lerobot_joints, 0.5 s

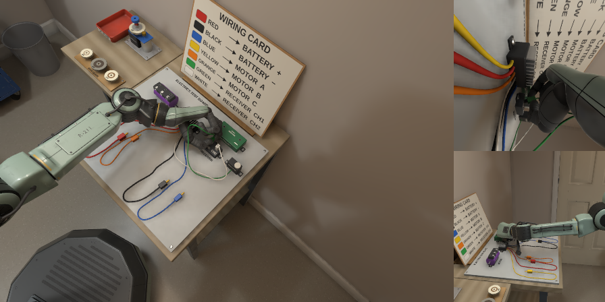R joints 9 18 65 -72 -57 24, 639 -295 27, -22 -82 -52, 93 -34 16, 0, tips 14 47 123, 24 67 131, 8 54 76, -14 52 67. Torso joints 713. Base. Camera 315 -431 717, 42 12 -90, 45 -89 9
{"j1.pos": 8.5, "j2.pos": 18.0, "j3.pos": 65.0, "j4.pos": -71.9, "j5.pos": -57.0, "j6.pos": 23.8, "grip.pos": 0, "thumb_x.pos": 13.5, "thumb_y.pos": 46.9, "thumb_z.pos": 123.1, "index_x.pos": 24.4, "index_y.pos": 67.5, "index_z.pos": 131.4, "middle_x.pos": 8.4, "middle_y.pos": 53.9, "middle_z.pos": 75.8, "ring_x.pos": -13.8, "ring_y.pos": 51.8, "ring_z.pos": 67.2, "t1.pos": 712.9, "forward.pos": 0.0, "left.pos": 0.0, "turn_left.pos": 0.0}

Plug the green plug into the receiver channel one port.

{"j1.pos": 8.5, "j2.pos": 17.2, "j3.pos": 66.4, "j4.pos": -71.2, "j5.pos": -57.5, "j6.pos": 22.4, "grip.pos": 0, "thumb_x.pos": 24.6, "thumb_y.pos": 65.0, "thumb_z.pos": 115.6, "index_x.pos": 30.4, "index_y.pos": 43.2, "index_z.pos": 114.4, "middle_x.pos": 8.4, "middle_y.pos": 53.9, "middle_z.pos": 75.9, "ring_x.pos": -13.7, "ring_y.pos": 51.8, "ring_z.pos": 67.3, "t1.pos": 712.3, "forward.pos": 0.0, "left.pos": 0.0, "turn_left.pos": 0.0}
